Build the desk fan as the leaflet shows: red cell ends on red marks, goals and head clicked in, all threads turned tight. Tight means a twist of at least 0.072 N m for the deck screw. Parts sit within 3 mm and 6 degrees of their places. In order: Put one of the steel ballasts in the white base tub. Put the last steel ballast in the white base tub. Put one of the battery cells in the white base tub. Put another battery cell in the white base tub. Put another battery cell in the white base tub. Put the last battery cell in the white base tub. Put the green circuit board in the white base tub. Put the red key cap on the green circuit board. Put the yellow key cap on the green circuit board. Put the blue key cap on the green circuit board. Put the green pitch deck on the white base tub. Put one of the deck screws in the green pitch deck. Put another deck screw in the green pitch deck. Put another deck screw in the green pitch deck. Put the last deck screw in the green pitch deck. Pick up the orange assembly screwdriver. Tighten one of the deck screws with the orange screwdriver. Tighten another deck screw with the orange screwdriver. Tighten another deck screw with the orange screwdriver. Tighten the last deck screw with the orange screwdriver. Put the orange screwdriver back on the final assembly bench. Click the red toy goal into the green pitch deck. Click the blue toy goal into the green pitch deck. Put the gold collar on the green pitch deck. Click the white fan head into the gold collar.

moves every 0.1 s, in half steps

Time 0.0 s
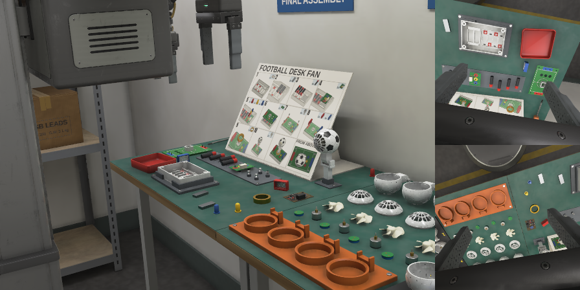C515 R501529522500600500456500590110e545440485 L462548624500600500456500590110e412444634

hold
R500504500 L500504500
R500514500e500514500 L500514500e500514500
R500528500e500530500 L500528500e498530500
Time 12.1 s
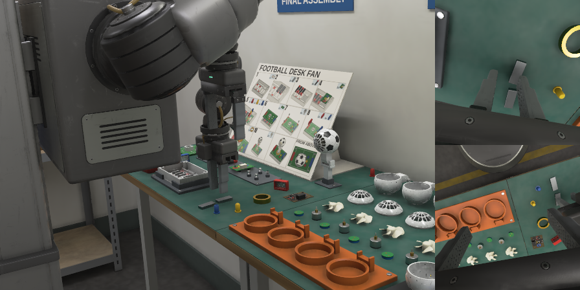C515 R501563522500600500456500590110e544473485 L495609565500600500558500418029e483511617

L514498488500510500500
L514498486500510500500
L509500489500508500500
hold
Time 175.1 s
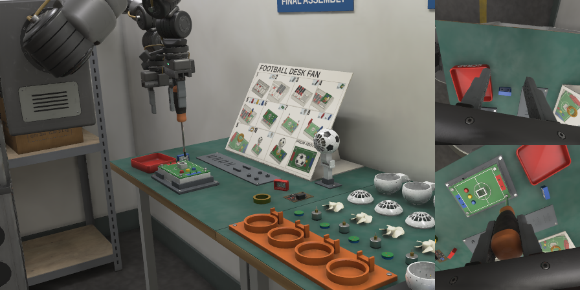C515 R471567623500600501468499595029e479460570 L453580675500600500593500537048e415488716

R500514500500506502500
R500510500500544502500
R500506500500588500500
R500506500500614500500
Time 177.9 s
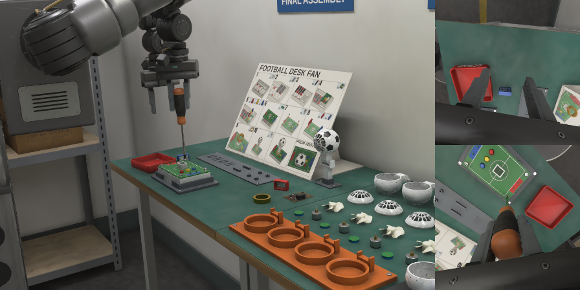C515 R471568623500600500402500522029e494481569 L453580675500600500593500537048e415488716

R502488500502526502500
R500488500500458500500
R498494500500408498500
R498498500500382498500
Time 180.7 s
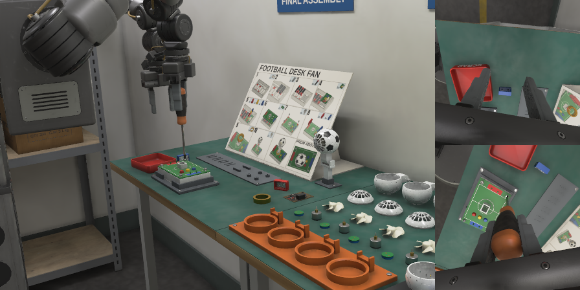C515 R471568623500600501529499596029e481462570 L453580675500600500593500537048e415488716

R500504500500548500500
R500506500500598500500
R500506500500624500500
R500506500500628500500
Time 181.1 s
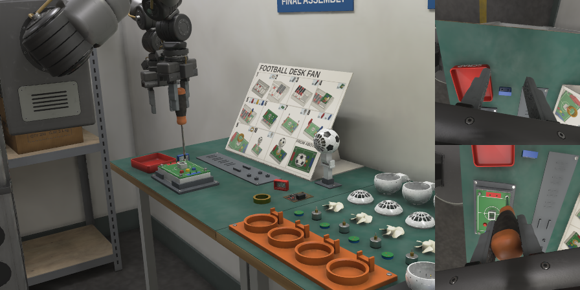C515 R471568623501600500572499569029e484465570 L453580675500600500593500537048e415488716

R502506500502628500500
R502506500502628500500
R502506500502628500500
R500506500500628500500
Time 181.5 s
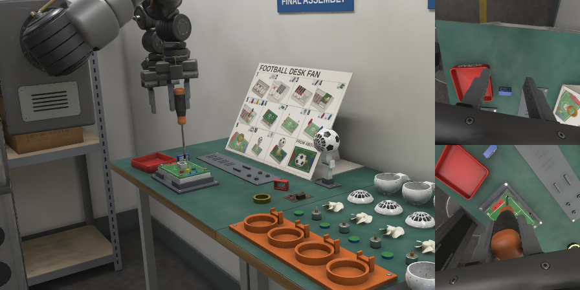C515 R471568623501600500599499489029e488471570 L453580675500600500593500537048e415488716

R500506500502628500500
R500506500502628500500e516528498
R502506500502628502500
R502506500500628502500
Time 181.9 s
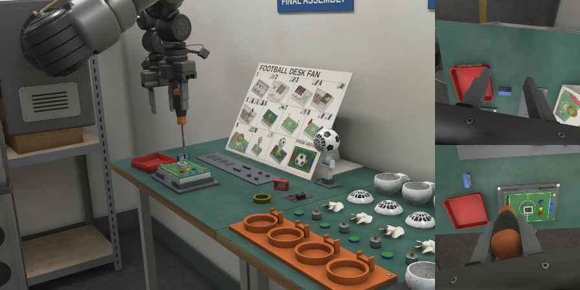C515 R471568623501600500555499417029e491476569 L453580675500600500593500537048e415488716

R500506500500626500500e512520500
R500506500500628500500e504508501
R500506500502628500500e506508499
R500506500502628500500e504506499
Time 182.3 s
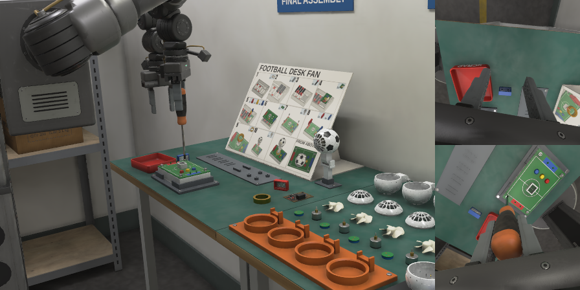C515 R471568623500600499472499404029e493479569 L453580675500600500593500537048e415488716

R500506500500628500500e506510499
R502506500500626502500e502502498
R502506500500628500500e504506499
R500506500500628500500e502502498
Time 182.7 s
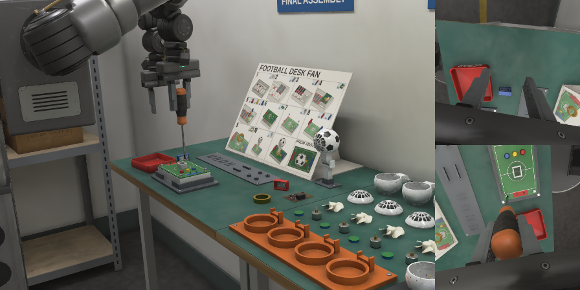C515 R471568623499600499409499459029e493479569 L453580675500600500593500537048e415488716

R500506500500628500500e504506499
R500504500500620500500
R500496500500580500500
R500490500500528500500
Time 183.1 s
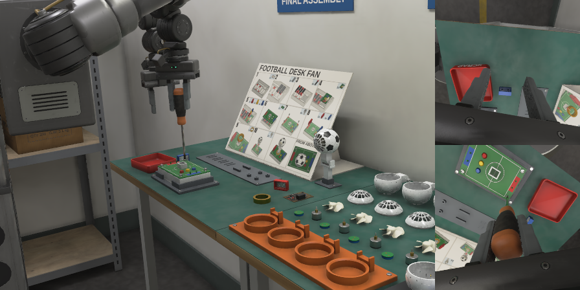C515 R471568623500600500405500532029e494481569 L453580675500600500593500537048e415488716

R502488500502460500500
R500492500500408500500e488472498
R498496498500380500500e482468502
R498498500500376500500
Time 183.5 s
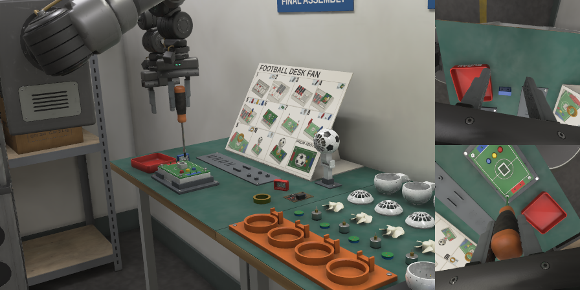C515 R471567623499600500401499484029e492476569 L453580675500600500593500537048e415488716

R500500500500376500500
R502500500500376500500
R500500498500376500500
R500500498500376500500
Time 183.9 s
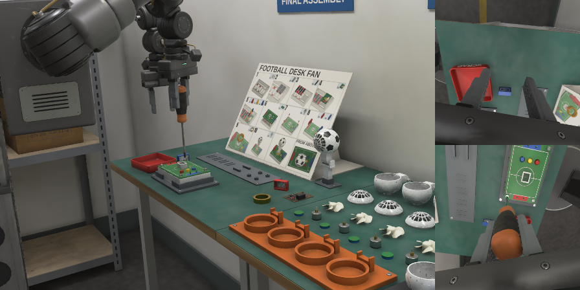C515 R471567623499600499448499414029e489472569 L453580675500600500593500537048e415488716

R500498500502376498500
R500498500500374498500
R500498500500374500500e475470503
R500500500500376500500
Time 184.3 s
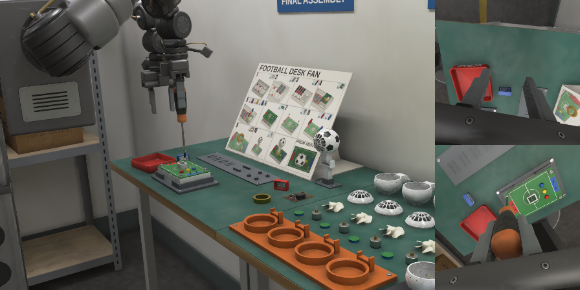C515 R471567623500600499533499405029e485467570 L453580675500600500593500537048e415488716

R500500500500376500500
R500500498500374500500
R500498498500376500500
R500498500502376500500e490488499
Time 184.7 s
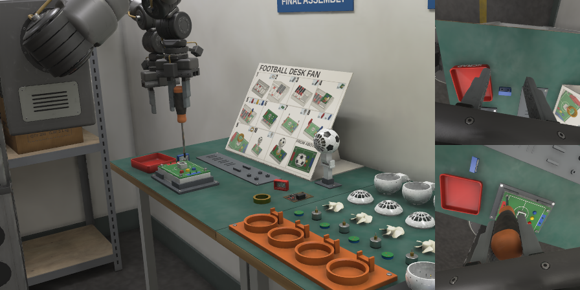C515 R471567623501600500593499463029e481462570 L453580675500600500593500537048e415488716

R500500500500374500500e500498498
R500500500500374500500e502500498
R500498500500374500500e504502499
R500498500500376500500
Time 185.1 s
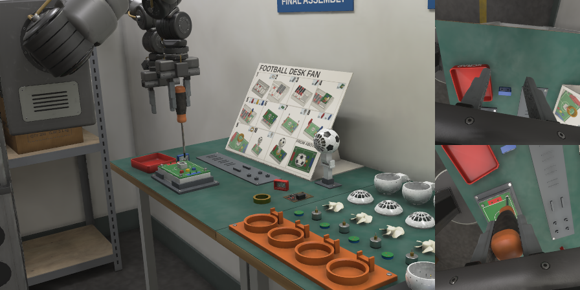C515 R471567623500600501588499547029e481462570 L453580675500600500593500537048e415488716

R500498500500374500500e498498498
R500500498500382500500e506506499
R500508500500422500500
R500516500500476500500
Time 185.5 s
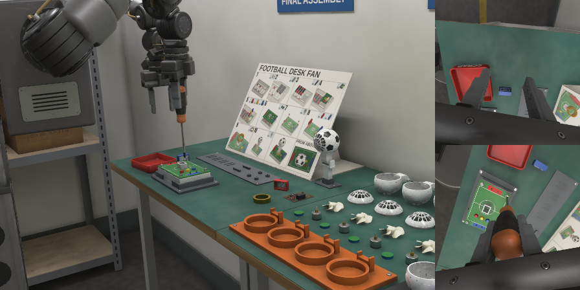C515 R471567623500600501532499595029e481462570 L453580675500600500593500537048e415488716

R500514500500542500500
R500506500500592500500
R500506500500620500500
R500506498502626500500
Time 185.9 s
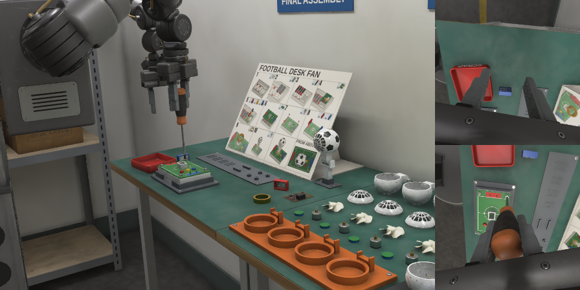C515 R471568623501600500573499569029e484466570 L453580675500600500593500537048e415488716

R500506498502628500500
R500506500502628500500
R502506500500626502500
R502506500500628502500e518528500
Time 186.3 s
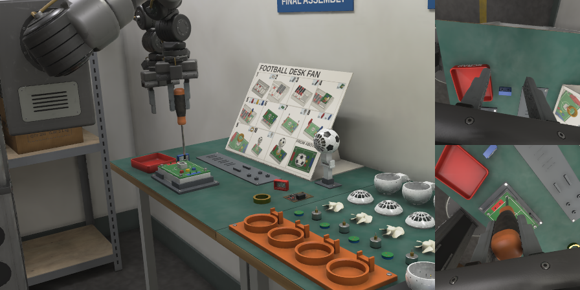C515 R471568623501600500599499489029e489472570 L453580675500600500593500537048e415488716

R500506500502628500500
R500506500500628500500
R500506500500626500500e512524500
R500506500502628502500
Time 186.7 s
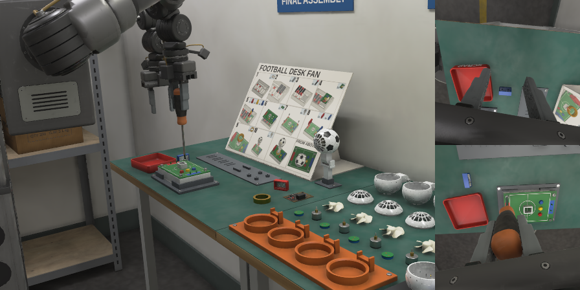C515 R471569623501600499556499417029e491476570 L453580675500600500593500537048e415488716

R500506500502628500500e512522498
R500504500502626500500e510518499
R500506500502628500500e506508499
R500506500500628500500e502502498
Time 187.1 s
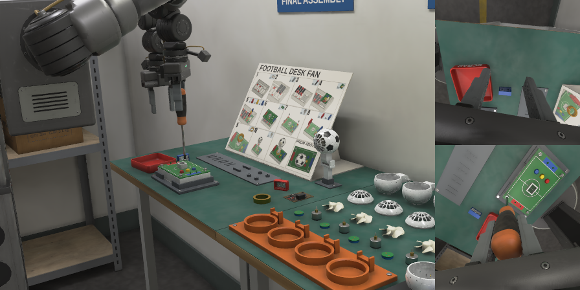C515 R471569623500600499472500404029e493479569 L453580675500600500593500537048e415488716

R500506502500626500500e504506499
R500506502500626500500e502502498
R502506500502626500500
R502506500502628500500e504502497
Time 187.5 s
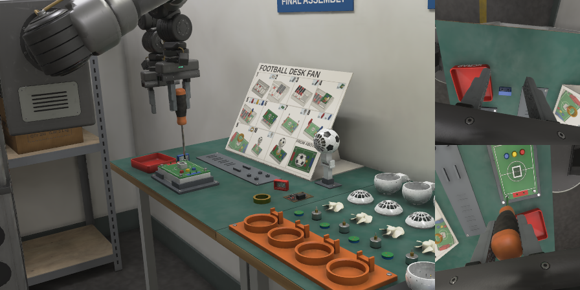C515 R471569623500600499409500459029e493480569 L453580675500600500593500537048e415488716

R502506500502628500500e504504497
R500506500500620500500
R500506500500580500500
hold
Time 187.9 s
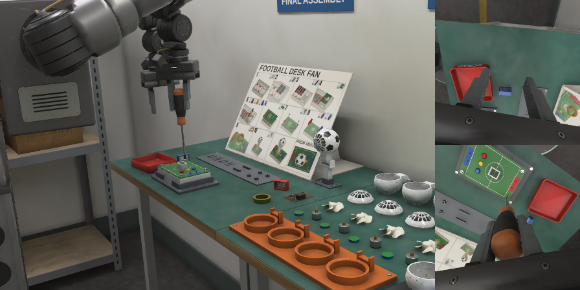C515 R471569623500600500406500533029e494481569 L453580675500600500593500537048e415488716

hold
hold
R500496500500502500500
R500488500500496500500
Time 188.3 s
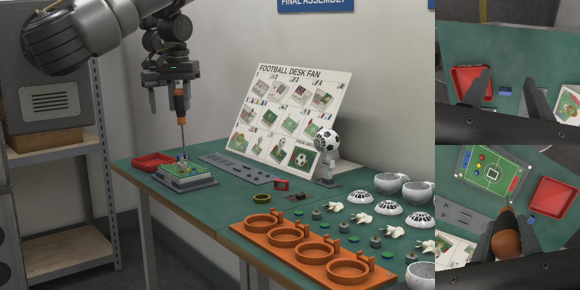C515 R471568623499600500406499535029e494481569 L453580675500600500593500537048e415488716

R500488500500454500500
R500494500500406500500e486472500
R498498500500380500500
R500498500500376498500
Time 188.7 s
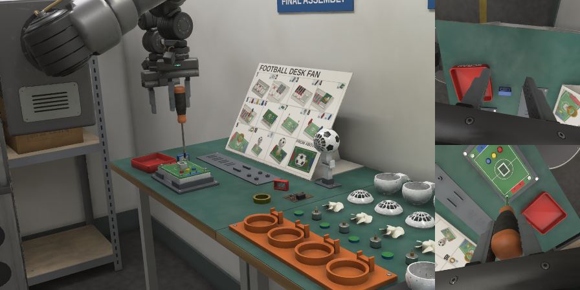C515 R471567623499600500401499484029e492477569 L453580675500600500593500537048e415488716

R500500500500374500500e484472502
R502500498500374500500
R500498498500376500500
R500498498500374500500e478470501
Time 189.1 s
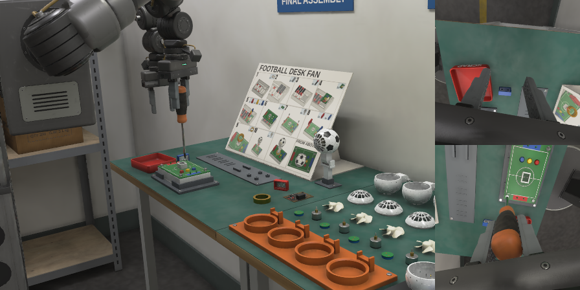C515 R471567623500600499448499414029e489472569 L453580675500600500593500537048e415488716

R500498500500374498500
R500500500500376500500
R500500500500376500500e477472503
R500500500500374500500
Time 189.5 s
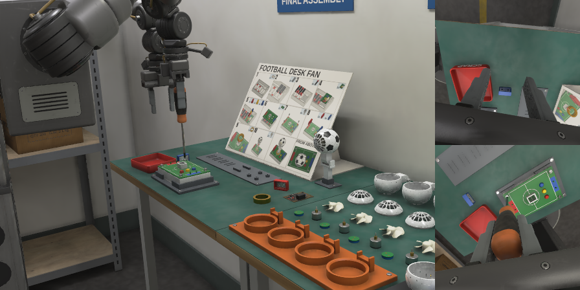C515 R471567623501600499532499405029e484466570 L453580675500600500593500537048e415488716

R500498500502374500500
R498500500502374500500
R500498500500376500500e490488499
R500500498500376500500e498498500
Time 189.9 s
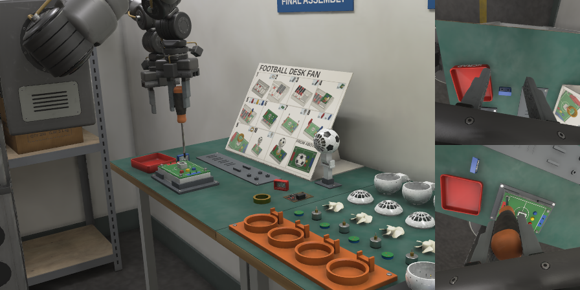C515 R471567623501600500593499463029e481462570 L453580675500600500593500537048e415488716

R500498500500374500500e500500498
R500500500500376500500e502500498
R500498500500374500500e500498500
R500498500500374500500e504502499
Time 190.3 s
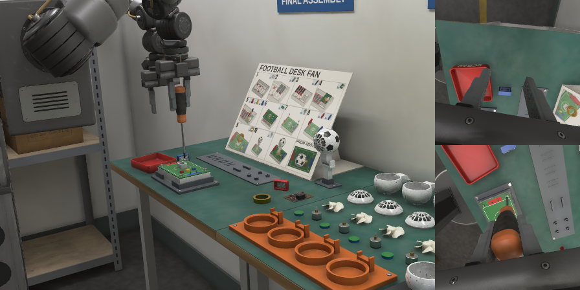C515 R471567623500600501588499547029e481462570 L453580675500600500593500537048e415488716

R500500500500374500500
R500502500500382500500e504504499
R500508500500422500500
R500514500500476500500
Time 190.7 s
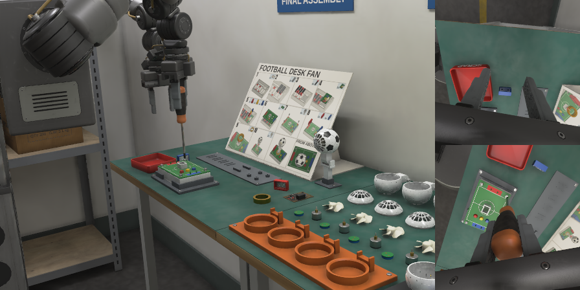C515 R471568623500600501531499595029e481463570 L453580675500600500593500537048e415488716

R500512498500542500500
R500506500502594500500
R500506500502622500500
R500506500502626500500
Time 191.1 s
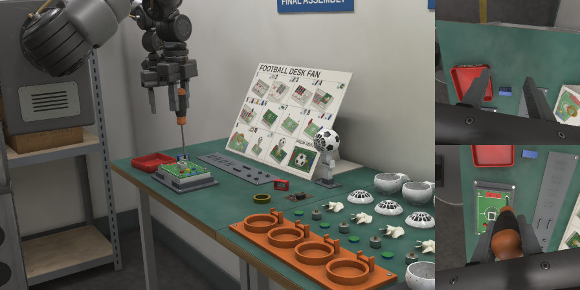C515 R471569623501600501573499568029e485466570 L453580675500600500593500537048e415488716

R502506500502626500500
R502506500502628502500
R502506500500628502500
R500506500500628500500
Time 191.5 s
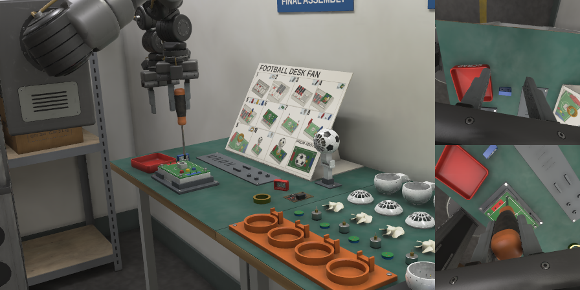C515 R471569623501600500599499489029e489472569 L453580675500600500593500537048e415488716

R500506500500626500500
R500506500502628500500e514526500
R500506500502628500500e510516499
R500506500502628500500
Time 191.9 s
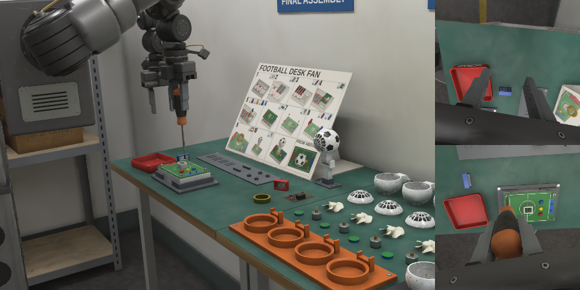C515 R471569623501600500555499417029e491476570 L453580675500600500593500537048e415488716

R500506500500628500500
R502506500500626502500e506512499
R502506500502628502500
R500506500502626500500e502502498
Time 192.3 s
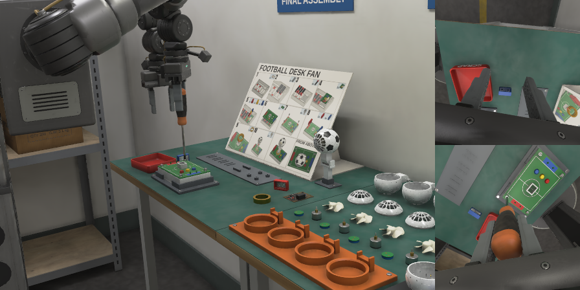C515 R471569623500600499483499401029e493479569 L453580675500600500593500537048e415488716

R500506500500626500500e502504500
R500506500500628500500e502504500
R500506500500628500500e502504498
R500506500500628500500
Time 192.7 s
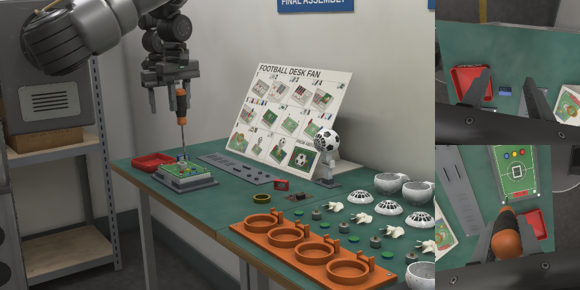C515 R471569623500600499409499459029e493479569 L453580675500600500593500537048e415488716

R500506500500628500500e502502498
R502504500500620500500
R502496500500578500500
R500490500500526500500e498492498
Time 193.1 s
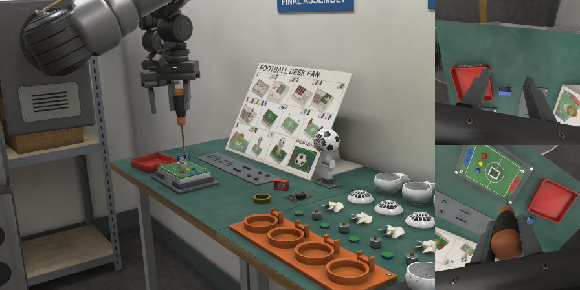C515 R471569623499600500405499533029e494481569 L453580675500600500593500537048e415488716

R500488500502460500500e492476497
R500492498500408500500e486472500
R498496498500380500500e488480500
R498500500500376500500
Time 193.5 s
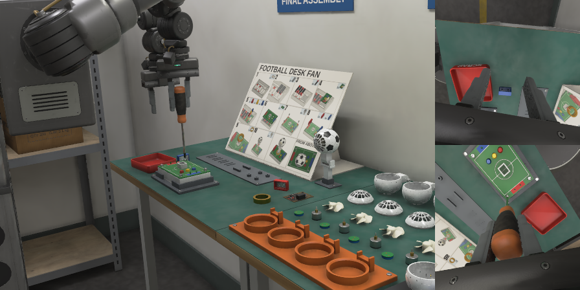C515 R471567623499600499401499483029e492476569 L453580675500600500593500537048e415488716

R500500500500376500500
R502500500500376500500
R500498500500374500500
R500498500500374498500e480470501
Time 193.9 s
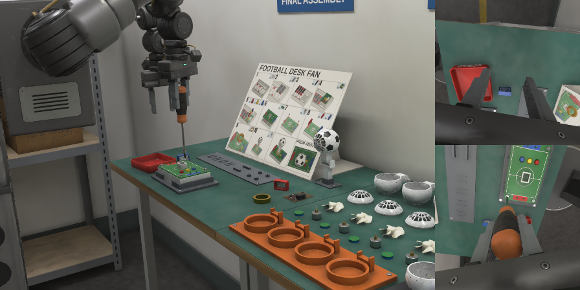C515 R471567623500600499448499414029e489472569 L453580675500600500593500537048e415488716

R500498500502374498500
R500500498500376500500e478470501
R500500498500376500500
R500500500500376500500
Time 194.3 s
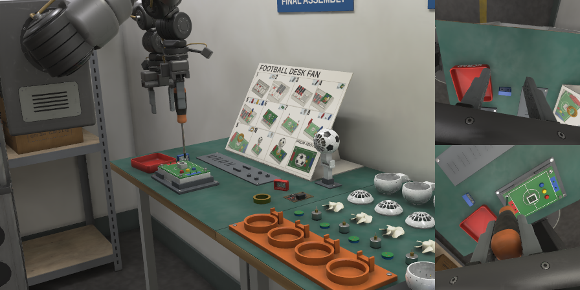C515 R471567623501600499532499405029e485466570 L453580675500600500593500537048e415488716

R500498500500374500500e475472503
R500498500500376500500
R500498500500376500500e490488501
R500500500500374500500
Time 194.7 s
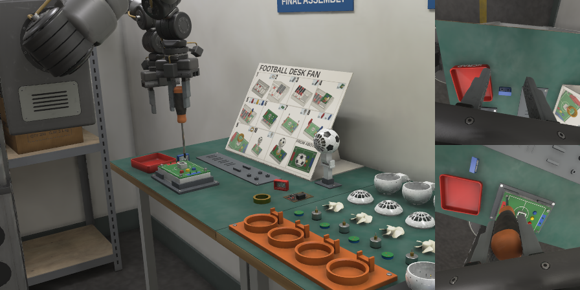C515 R471567623501600500593499463029e481462570 L453580675500600500593500537048e415488716

R500500500502374500500e502500496
R500500500500374500500e506504497
R500500498500376500500e506504497
R500498500500376500500e502500498
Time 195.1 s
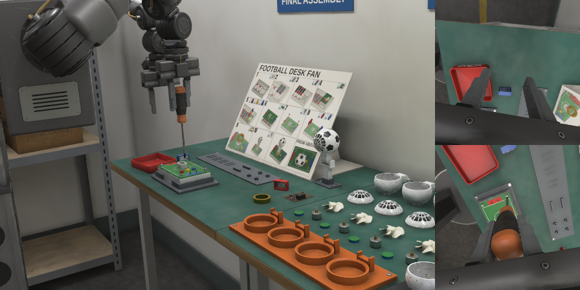C515 R471567623500600501588499547029e481462570 L453580675500600500593500537048e415488716

R500498500500374500500e500498498
R498498500500384500500e504504499
R500500498500422500500
hold
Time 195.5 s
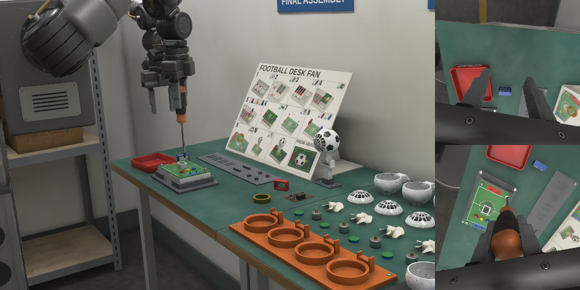C515 R471567623500600501532499595029e482462569 L453580675500600500593500537048e415488716

hold
R498500500500500500500
hold
hold
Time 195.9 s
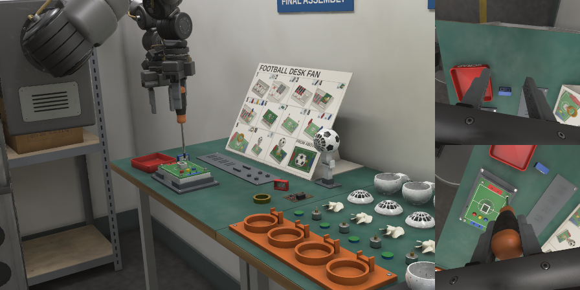C515 R471567623500600501529499596029e482462569 L453580675500600500593500537048e415488716

R500508500
R500514500500510500500
R500512500500548500500
R500504500500592500500
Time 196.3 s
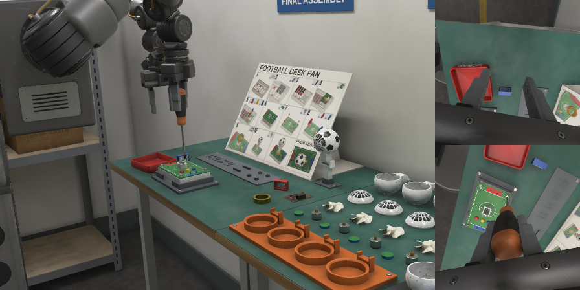C515 R471569623500600501548499588029e482464570 L453580675500600500593500537048e415488716

R500504500502618500500
R502506500502626500500
R502506500502626500500
R502504500502626502500
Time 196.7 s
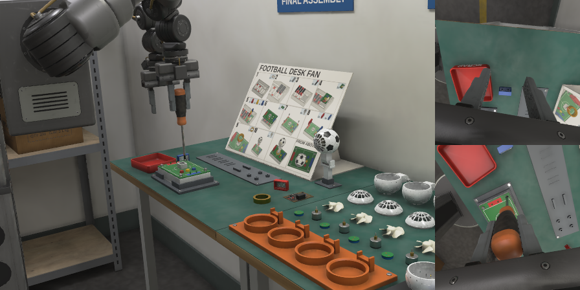C515 R471569623501600501598499521029e487469570 L453580675500600500593500537048e415488716

R502504500502626502500
R500506500500626500500
R500504500500628500500
R500504500502626500500e516528500
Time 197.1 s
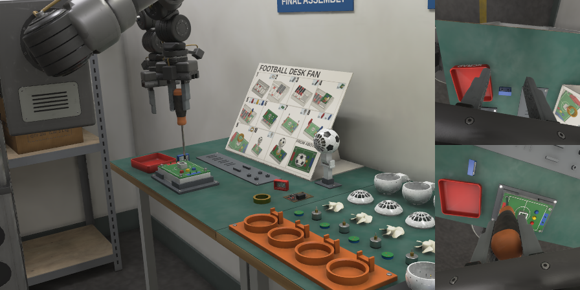C515 R471569623501600500579499439029e490475570 L453580675500600500593500537048e415488716

R500506498502626500500
R500504500502626502500
R502504500502626502500e506510499
R502504500500626502500
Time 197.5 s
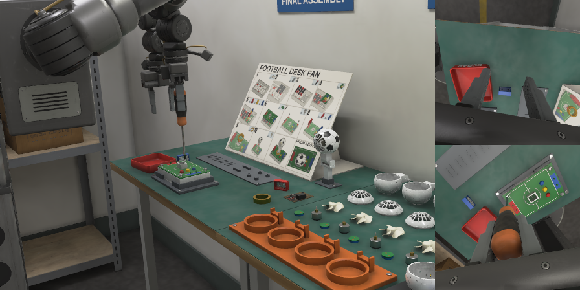C515 R471569623500600499505499400029e493479570 L453580675500600500593500537048e415488716

R500504500500626500500e500500500
R500504500500628500500e502504500
R500504500502626500500e502502498
R500504500502628500500e504506499
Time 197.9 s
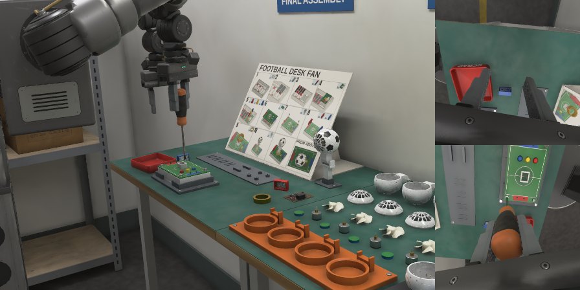C515 R471569623500600499427500432029e493479570 L453580675500600500593500537048e415488716

R500504500502628500500e506508497
R502504500500626502500e502502498
R502504502500626502500
R500504500500618500500
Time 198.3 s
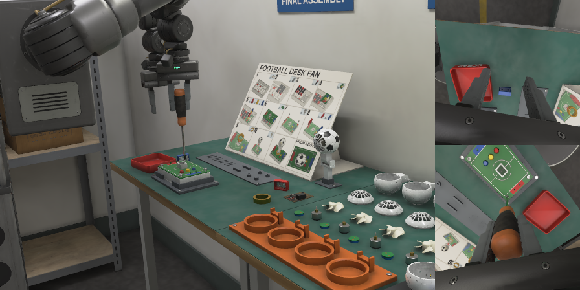C515 R471569623499600499401499512029e494480569 L453580675500600500593500537048e415488716

R500496500500578500500
R500488500502526500500
R502488500502464500500
R500494500500416500500
